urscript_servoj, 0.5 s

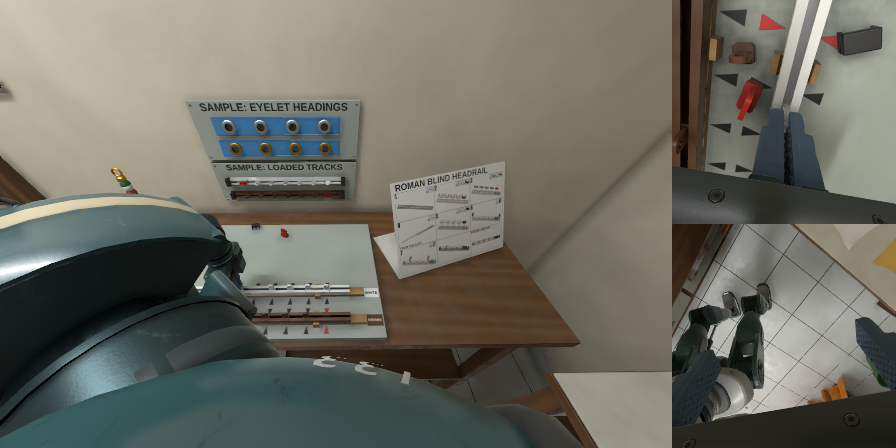R joints 168 73 -124 120 -50 116 -131, 267 -329 491, 0 0 -100, 0 -100 0, 110. L joints 88 116 -128 121 67 -56 -37, 177 481 68, 1 0 -100, 75 66 1, 3. Torso joints 480. Base. Head 40 43. Camera 93 53 613, 56 47 -68, 64 -77 0
servoj([2.9384, 1.2667, -2.1703, 2.0878, -0.8758, 2.0169, -2.2798]) # right
rq_move(0) # right
servoj([1.5432, 2.0209, -2.2315, 2.1195, 1.1767, -0.9834, -0.6412]) # left
rq_move(248) # left
set_torso([0.480])
set_base([0.000, 0.000, 0.0000])
set_head([0.6970, 0.7491])

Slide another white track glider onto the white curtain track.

servoj([2.9376, 1.2686, -2.1713, 2.0912, -0.8777, 2.0149, -2.2791]) # right
servoj([1.4511, 1.8783, -2.1836, 2.1556, 1.1464, -0.9492, -0.4523]) # left
rq_move(255) # left
set_torso([0.481])
set_head([0.6954, 0.7484])
